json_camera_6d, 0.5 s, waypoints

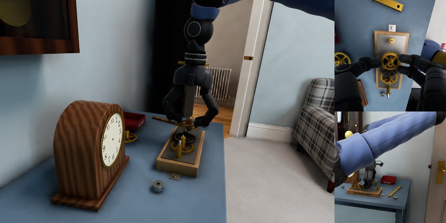R 64 35 607, -7 95 32, 97 14 -22, 38, tips 0 -32 159, 15 28 160, -15 28 160. Base. Camera 299, 7 -95 -32
{"arm": {"position": [0.064, 0.035, 0.607], "rotation": [0.251, -0.292, 0.923, 0.966, 0.144, -0.217], "gripper": 0.038, "thumb": [0.000, -0.032, 0.159], "index": [0.015, 0.028, 0.160], "middle": [-0.015, 0.028, 0.160]}, "base": [0.000, 0.000, 0.000]}

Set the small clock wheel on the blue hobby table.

{"arm": {"position": [0.066, 0.013, 0.599], "rotation": [0.246, -0.293, 0.924, 0.967, 0.140, -0.213], "gripper": 0.023, "thumb": [0.000, -0.029, 0.157], "index": [0.015, 0.026, 0.160], "middle": [-0.015, 0.027, 0.159]}, "base": [-0.001, 0.000, 0.000]}
